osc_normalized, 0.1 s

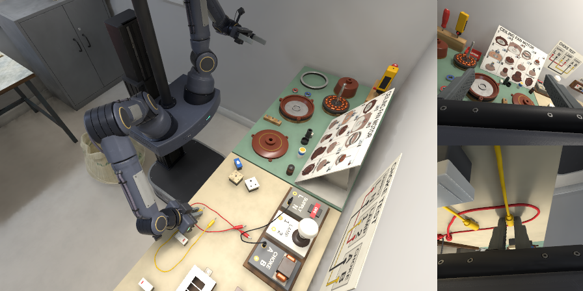R 445 -343 18, 13 66 -74, -98 20 0, 12. L 237 386 283, 99 -13 -7, -9 -90 43, 110. Base. Camera 750 -560 876, -39 47 -79, 80 60 -4

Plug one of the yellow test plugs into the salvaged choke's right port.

[0.000, 0.000, 0.000, 0.000, 0.000, 0.000, 1.00, 0.000, 0.000, 0.000, 0.000, 0.000, 0.000, -1.00, 0.000, 0.000, 0.000]
